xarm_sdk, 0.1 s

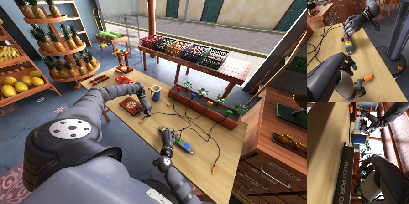R 442 131 850, 86 -21 -47, 37 88 29, 2, tips 13 34 106, 19 57 108, 7 45 63, -10 43 56, -22 42 51. L 430 379 846, -45 -2 -89, -4 100 0, 16, tips 17 -25 106, 17 -69 107, 7 -43 74, -10 -40 66, -21 -39 60. Base. Camera 113 47 1477, 55 41 -72, 59 -80 0
right.set_servo_cartesian([442.0, 131.5, 850.2, 148.5, 56.7, 130.0])
right.set_gripper_position(15)
right.move_thumb(13.3, 34.3, 106.0)
right.move_index(18.8, 57.2, 107.8)
right.move_middle(6.7, 44.7, 63.0)
right.move_ring(-10.3, 43.0, 55.9)
right.move_little(-22.0, 41.7, 50.8)
left.set_servo_cartesian([430.4, 378.6, 846.3, 179.9, -26.6, -177.8])
left.set_gripper_position(139)
left.move_thumb(17.3, -25.3, 106.3)
left.move_index(17.3, -68.7, 107.5)
left.move_middle(6.5, -43.2, 74.5)
left.move_ring(-10.0, -39.9, 66.0)
left.move_little(-21.1, -38.9, 59.7)
base.move(0.0, 0.0, 0.0)

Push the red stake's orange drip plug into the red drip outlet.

right.set_servo_cartesian([441.8, 130.3, 842.1, 149.1, 56.6, 130.5])
right.set_gripper_position(3)
right.move_thumb(21.4, 53.2, 94.1)
right.move_index(22.3, 38.4, 96.1)
right.move_middle(6.7, 44.8, 62.9)
right.move_ring(-10.8, 43.5, 55.5)
right.move_little(-21.5, 41.4, 51.3)
left.set_servo_cartesian([431.4, 379.1, 845.7, 179.9, -26.7, -177.8])
left.set_gripper_position(138)
left.move_thumb(16.8, -24.5, 106.9)
left.move_index(17.3, -68.8, 107.5)
left.move_middle(6.5, -43.2, 74.6)
left.move_ring(-10.1, -40.1, 65.3)
left.move_little(-20.8, -38.8, 59.7)
